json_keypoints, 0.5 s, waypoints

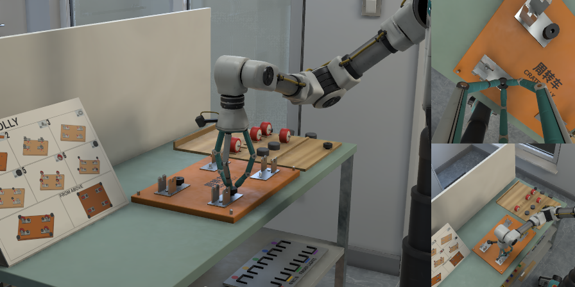R 506 28 53, 0 0 -100, -6 -100 0, 16, tips 0 -15 199, 12 8 199, -11 8 199. Base. Camera 143 1662 636, 23 -93 -27, -97 -24 0
{"arm": {"points": [506.3, 28.8, 173.0, 507.1, 46.3, 52.9, 504.7, 10.2, 53.1], "thumb": [0.0, -14.8, 198.9], "index": [12.5, 7.6, 199.3], "middle": [-11.5, 8.2, 198.8]}, "base": [0.0, 0.0, 0.000]}

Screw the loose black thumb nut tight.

{"arm": {"points": [506.2, 29.8, 177.1, 497.9, 45.7, 57.0, 513.6, 12.6, 57.2], "thumb": [0.0, -13.8, 199.9], "index": [12.4, 7.9, 199.7], "middle": [-16.0, 4.2, 201.5]}, "base": [0.0, 0.1, 0.000]}
